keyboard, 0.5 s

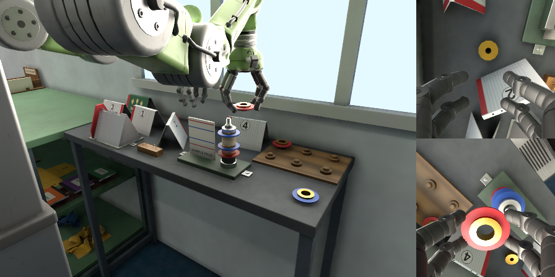R 89 206 725, 1 100 0, -98 1 -18, 45, tips 19 -30 146, 18 30 146, -18 31 146, -18 -31 147. L -56 248 941, 0 100 0, -49 0 -87, 41, tips 19 28 147, 18 -28 147, -18 -28 147, -18 28 147. Base. Camera 384, -1 38 92, 100 3 0

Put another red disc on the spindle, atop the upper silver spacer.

R> a34 f3 s10 q6 x15
